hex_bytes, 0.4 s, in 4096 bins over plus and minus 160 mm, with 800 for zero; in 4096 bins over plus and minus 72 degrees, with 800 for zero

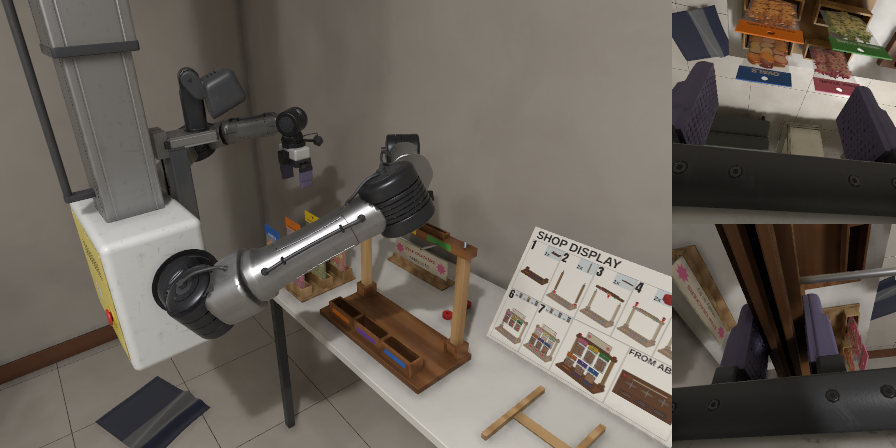R 137 498 1037, 0 100 0, -81 0 -59, 29. L -140 497 1344, 0 100 0, 59 0 -80, 94. Camera 801, -2 44 90, 100 4 0

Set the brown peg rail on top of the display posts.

8008008008017FC7FF80F800800800800800800000
